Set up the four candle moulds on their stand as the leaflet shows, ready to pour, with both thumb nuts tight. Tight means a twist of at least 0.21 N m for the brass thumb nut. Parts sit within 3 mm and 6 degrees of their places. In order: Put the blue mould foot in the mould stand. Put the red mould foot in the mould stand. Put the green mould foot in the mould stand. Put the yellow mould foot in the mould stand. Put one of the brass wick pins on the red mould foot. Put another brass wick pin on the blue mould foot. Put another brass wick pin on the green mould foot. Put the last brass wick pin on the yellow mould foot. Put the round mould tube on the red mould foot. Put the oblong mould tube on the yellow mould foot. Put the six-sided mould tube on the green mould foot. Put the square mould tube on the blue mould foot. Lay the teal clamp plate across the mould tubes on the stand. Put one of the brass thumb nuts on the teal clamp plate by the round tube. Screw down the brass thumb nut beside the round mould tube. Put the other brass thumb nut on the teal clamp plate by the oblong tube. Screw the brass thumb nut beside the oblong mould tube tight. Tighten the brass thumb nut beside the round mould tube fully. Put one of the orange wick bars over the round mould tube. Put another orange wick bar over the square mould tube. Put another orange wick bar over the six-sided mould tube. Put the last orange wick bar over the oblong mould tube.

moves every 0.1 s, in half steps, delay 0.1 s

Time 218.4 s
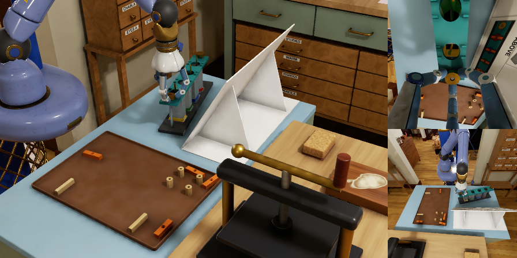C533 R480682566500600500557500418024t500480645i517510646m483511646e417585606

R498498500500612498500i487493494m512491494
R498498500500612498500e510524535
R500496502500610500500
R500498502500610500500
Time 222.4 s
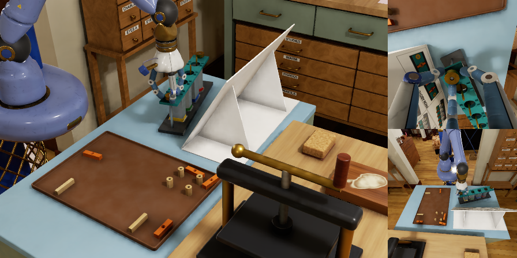C533 R479682566500600500456500590035t500475646i522513647m478513647e411578585

R500500500500476500500
hold
hold
R498500498500502500500t500502501i497498500m502499500
R498500500500510500500t500504501i495497500m504498500
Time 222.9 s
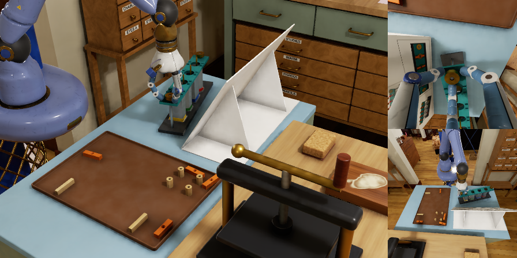C533 R480682566500600500447500585035t500475646i522513647m478513647e411578584

R500498500500548500500t500505500i495497500m504498500
R500498500500588500500t500506500i495497500m504497500e506504523
R500500500500608500500t500501500i499499500m504497500
R500500500500610500500t500505498i493497497m505496497
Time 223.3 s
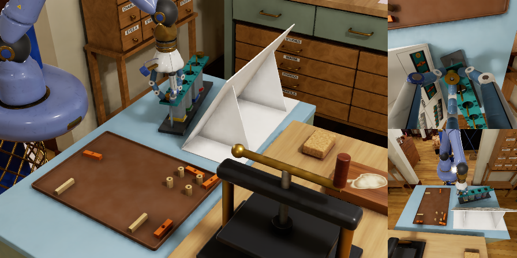C533 R479682566500600500488500599027t500479648i518510648m481511647e412579588

R500500500500612500500t500509496i488495494m510494495
R500500500500612500500t500512494i484493491m513492492e507506531
R500498500498610500500i485493492
R500498500498610500500i486493493m512491493
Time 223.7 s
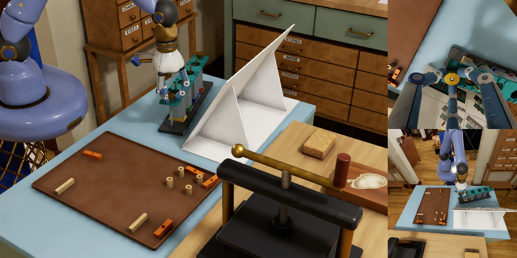C533 R479683566500600500564500577024t500480646i517509646m483511646e414580594

R500498500500612498500
R498498500500612498500
R498496500500612500500e507512533
R500496500500612500500
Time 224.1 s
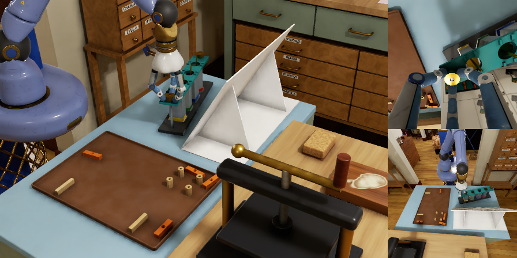C533 R479683566500600500599500516024t500480646i517509646m483511646e414581597

R500498500500612500500
R498496500500610500500
R498496500500610500500e508516535
R498498500498610498500
